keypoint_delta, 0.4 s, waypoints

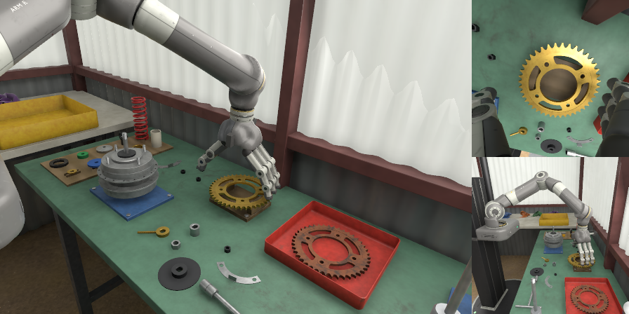R 19 424 738, -4 100 2, 90 4 -44, 152, tips 0 -110 164, 30 108 167, 0 108 166, -30 108 167. Base. Camera 1243, 2 44 90, 100 -5 0

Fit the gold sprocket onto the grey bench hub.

R501504500499500501499500501t500492493i500508494m500508495r500508494 B500500500
